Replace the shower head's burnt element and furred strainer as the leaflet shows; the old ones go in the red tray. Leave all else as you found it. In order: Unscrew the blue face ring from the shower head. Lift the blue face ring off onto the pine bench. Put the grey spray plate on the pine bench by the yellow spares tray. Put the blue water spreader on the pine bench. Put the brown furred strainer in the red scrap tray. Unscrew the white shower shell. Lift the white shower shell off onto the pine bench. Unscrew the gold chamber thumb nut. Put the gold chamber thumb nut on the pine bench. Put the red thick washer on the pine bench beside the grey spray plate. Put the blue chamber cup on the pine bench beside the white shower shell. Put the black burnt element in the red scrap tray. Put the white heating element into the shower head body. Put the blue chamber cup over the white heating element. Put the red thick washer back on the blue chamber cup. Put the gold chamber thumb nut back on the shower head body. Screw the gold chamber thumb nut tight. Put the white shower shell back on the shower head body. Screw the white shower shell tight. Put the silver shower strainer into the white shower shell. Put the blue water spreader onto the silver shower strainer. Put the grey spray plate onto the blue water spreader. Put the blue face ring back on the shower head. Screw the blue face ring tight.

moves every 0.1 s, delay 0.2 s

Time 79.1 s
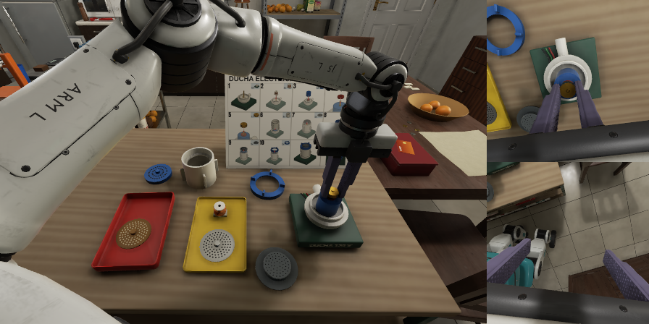C541 R597528243500600500589500455128e595479171 L551597336500600499600500506026e480512315 E527541

L500500501500442501500e503497497
L500500501500455501500
L500500501500478500500
hold
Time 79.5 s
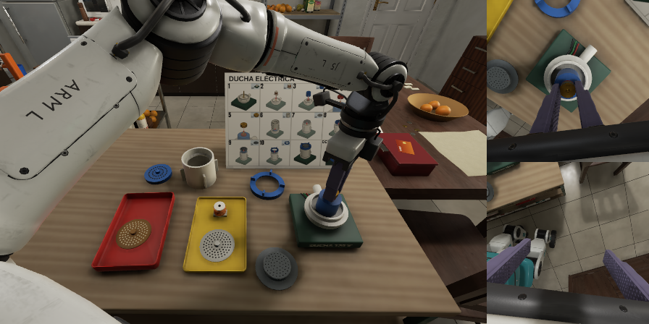C541 R597528243500600500589500455128e595479171 L551598336500600500561500579026e482510314 E527541

hold
L500500501500500500512
hold
hold
hold
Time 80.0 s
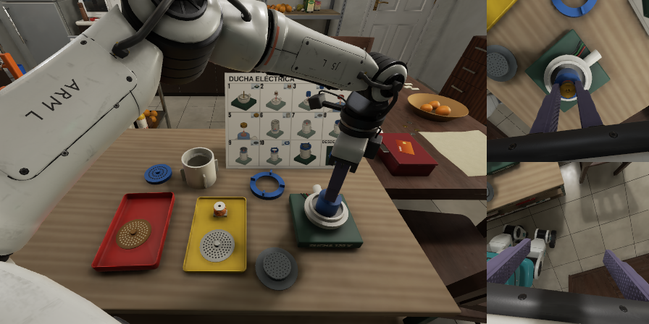C541 R597528243500600500589500455128e595479171 L551598336500600500552500586026e482510314 E527541

L500501500500504500500
L500500499500524500500
L500500499500546500500
L500500500500555500500
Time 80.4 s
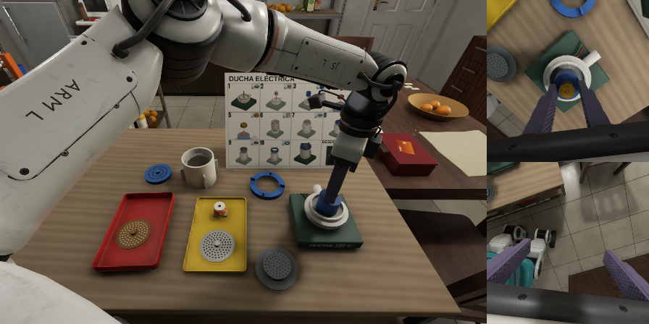C541 R597528243500600500589500455128e595479171 L551598336500600500554500584038e482510314 E527541

L500500500500557500500
L500500500500557500500
L500500500500557500500
L500500500500557500500
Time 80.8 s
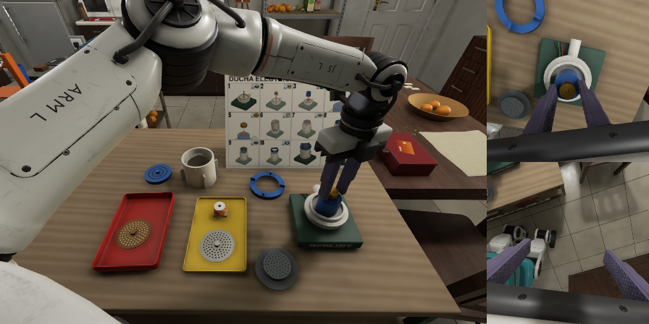C541 R597528243500600500589500455128e595479171 L551598336500600500597500523038e480513316 E527541

L500501500500557500500
L500500500500557500500
L500500500500557499500
L500500500500557499500e498502502
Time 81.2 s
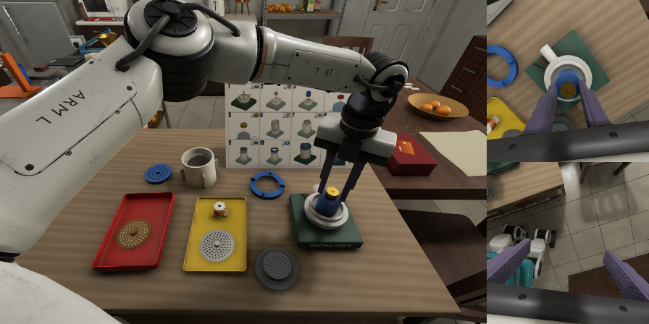C541 R597528243500600500589500455128e595479171 L551598336499600500581500441038e479517317 E527541

L500500500500556500500
L500500499500556500500
L500500500500557500500
L500500500500557500500
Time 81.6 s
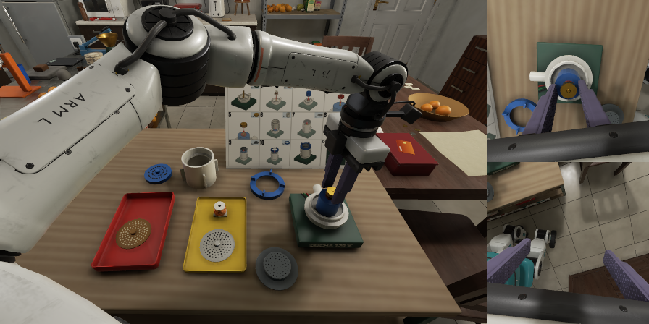C541 R597528243500600500589500455128e595479171 L551597336500600500508500400038e478518318 E527541

L500500500500557500500
L500500500500557500500
L500500500500557500500
L500500500500557501500
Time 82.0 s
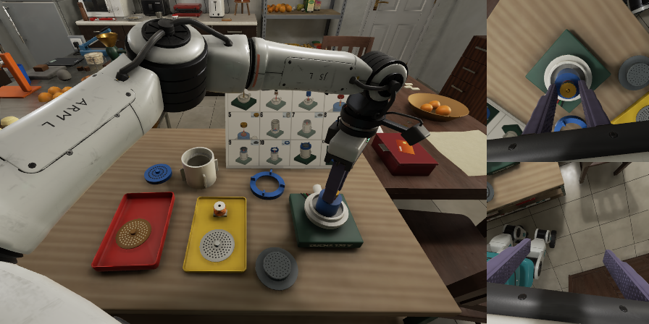C541 R597528243500600500589500455128e595479171 L551597336500600500429500429038e477521320 E527541

L500500500500557501500
L500500500500557500500e500500500
L500500500500553500500
L500500500500533500500
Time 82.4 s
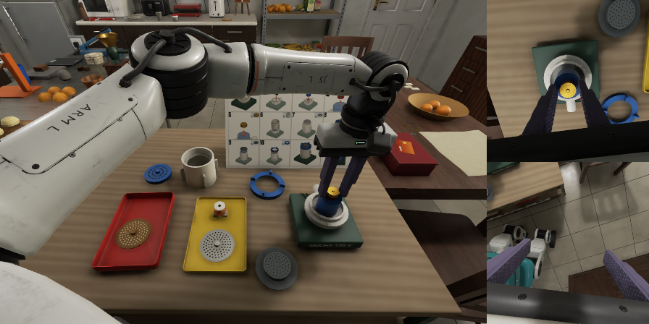C541 R597528243500600500589500455128e595479171 L551597336500600500400500508038e478524320 E527541

hold
hold
hold
L500500500500500500462
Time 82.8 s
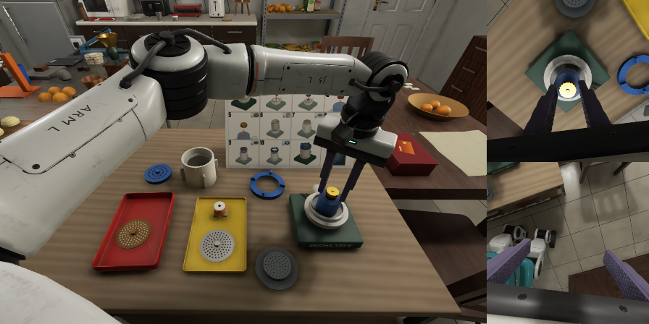C541 R597528243500600500589500455128e595479171 L551597336500600500417500556038e477524320 E527541

hold
hold
hold
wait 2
L500500500500487500500
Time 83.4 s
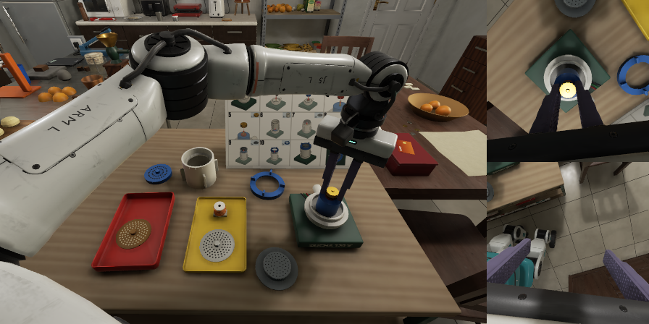C541 R597528243500600500589500455128e595479171 L551597336500600500417500556026e477524320 E527541

L500500500500463500500
L500500500500447500500
L500500500500443500500
L500500500500442500500
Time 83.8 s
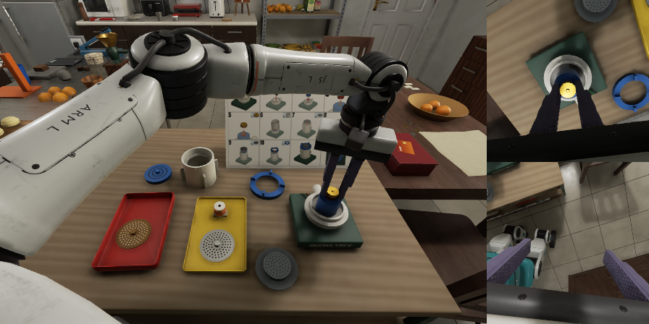C541 R597528243500600500589500455128e595479171 L551597336500600500403500522026e477524320 E527541

L500500500500442500500
L500500500500442500500
L501500500500442500500e503492497
L501500500500442500500
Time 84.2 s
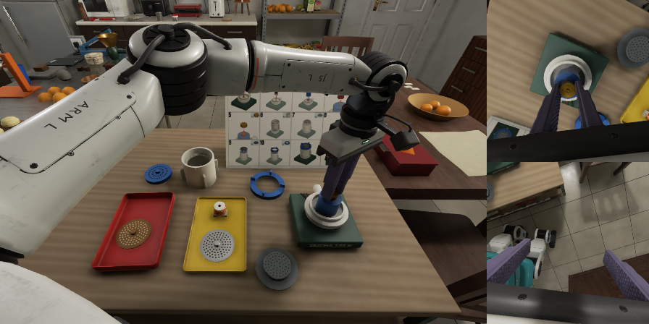C541 R597528243500600500589500455128e595479171 L551597336500600500420500439026e477522320 E527541

L501500500500442500500
L501500500500442500500
L501500501500442500500
L501500501500442500500
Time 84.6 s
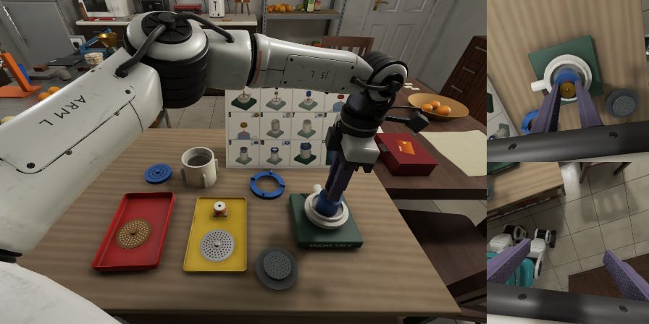C541 R597528243500600500589500455128e595479171 L551597336500600500496500400026e478519319 E527541

L501500501500441500500
L501500501500441500500e503492496
L501500501500442500500
L501500501500442500500
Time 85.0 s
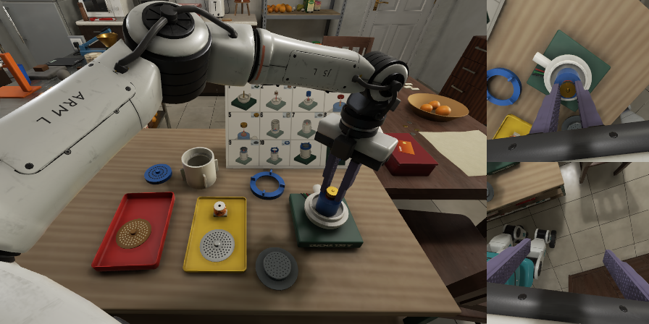C541 R597528243500600500589500455128e595479171 L551597336500600500575500434026e479517318 E527541

L501500501500442500500
L500500501500442500500
L500500501500442500500
L500500501500441500500e505490494
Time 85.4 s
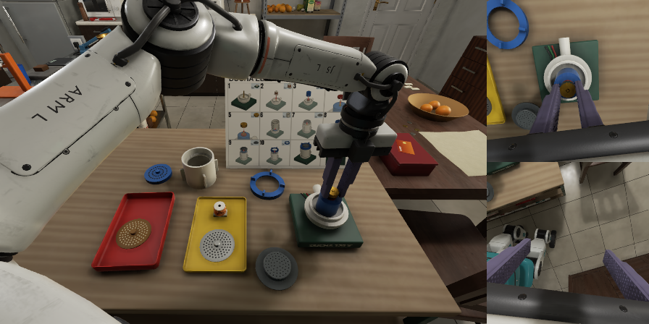C541 R597528243500600500589500455128e595479171 L551597336500600499599500515026e480514316 E527541

L500500501500441501500
L500500501500455501500
L500500501500479501500
hold
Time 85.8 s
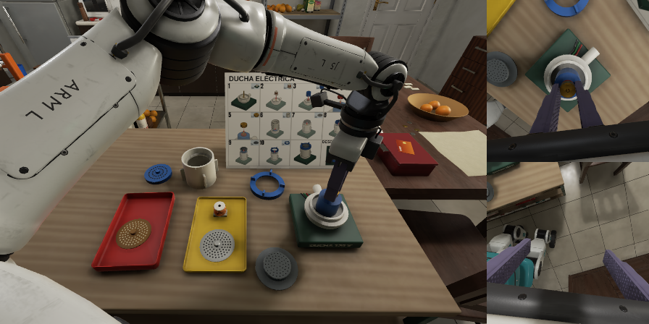C541 R597528243500600500589500455128e595479171 L551597336500600500553500585026e481510314 E527541

hold
L500500501500500500512
hold
hold
hold
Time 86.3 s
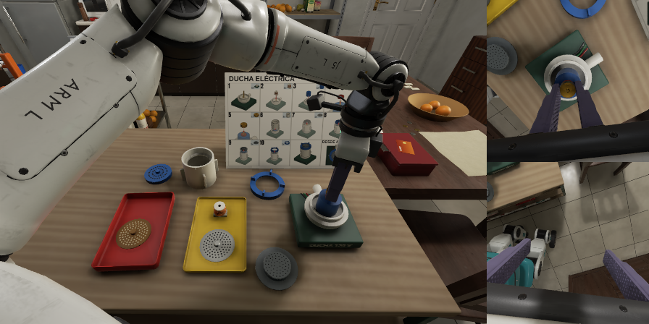C541 R597528243500600500589500455128e595479171 L551597336500600500543500590026e482510313 E527541

hold
hold
L500501499500505500500
L500501500500525500500
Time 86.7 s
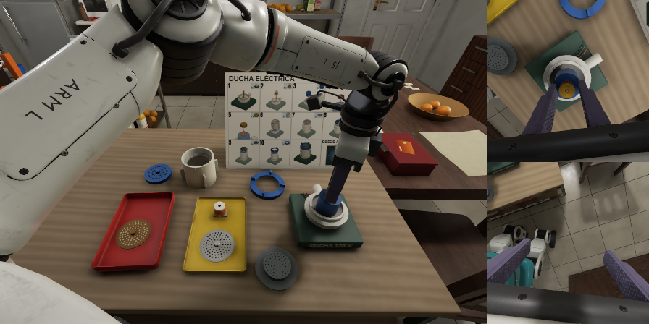C541 R597528243500600500589500455128e595479171 L551597336500600500543500590038e482510313 E527541

L499500500500546500500
L500500500500556500500
L500500500500558500500
L500500500500558500500
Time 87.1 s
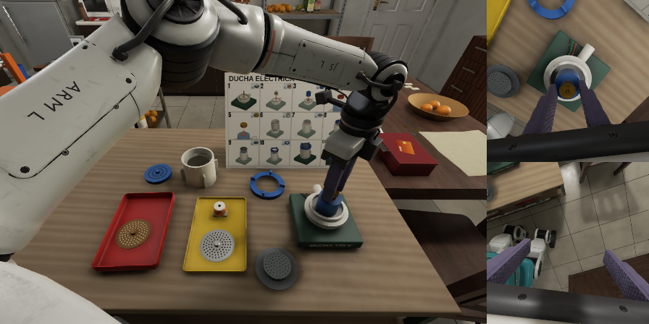C541 R597528243500600500589500455128e595479171 L551597336500600500580500560038e481511315 E527541

L500500500500558500500
L500500500500558500500
L500500500500558499500e497504503
L500500500500558499500
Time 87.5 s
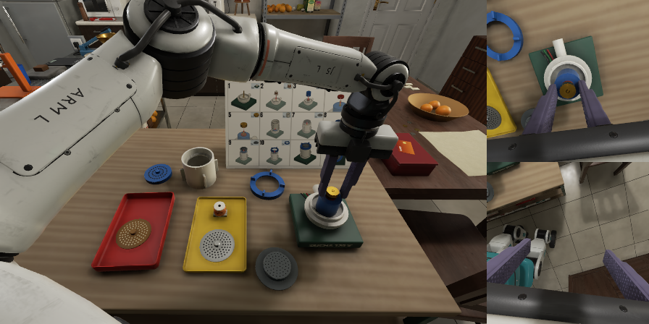C541 R597528243500600500589500455128e595479171 L551597336500600500597500477038e480515317 E527541

L500500500500558500500
L500500500500558500500
L500500500500558500500
L500500500500558500500
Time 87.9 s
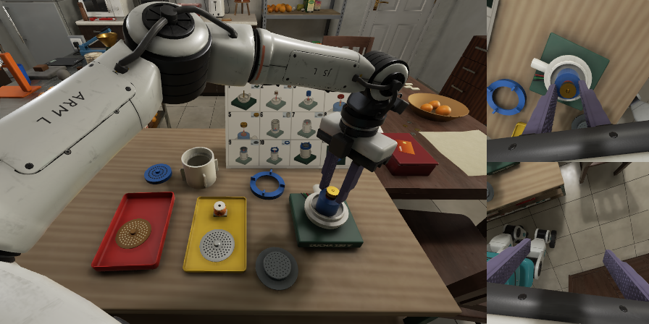C541 R597527243500600500589500455128e595479171 L551597336500600500544500410038e479517318 E527541

L500500500500558500500
L500500500500558500500
L500500500500558500500e500502501
L500500500500558500500
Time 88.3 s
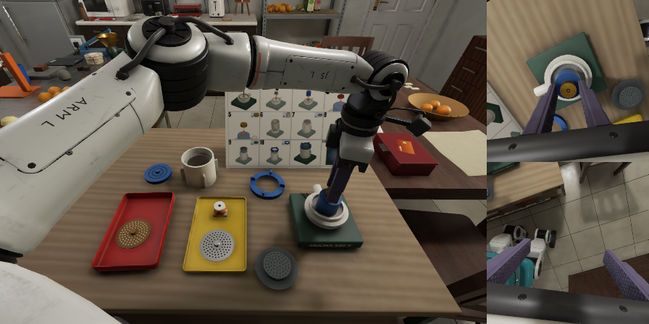C541 R597527243500600500589500455128e595479171 L551597336500600500459500409038e478520319 E527541

L500500500500558500500
L500501500500558500500
L500500500500558500500
L500500500500558500500
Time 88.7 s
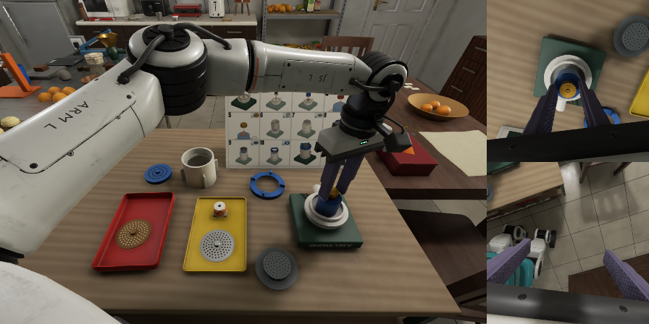C541 R597528243500600500589500455128e595479171 L551597336500600500403500474038e477522320 E527541

L500500500500554500500
L500500500500533501500
L500500500500512501500
L500500500500502500500
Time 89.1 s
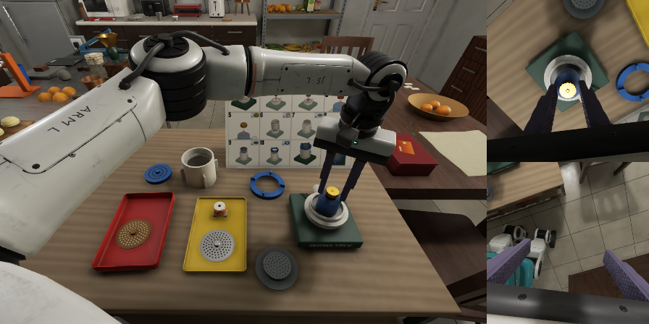C541 R597528243500600500589500455128e595479171 L551597336500600500415500552038e477525321 E527541

hold
L500500500500499500462
hold
L500500500500500500500
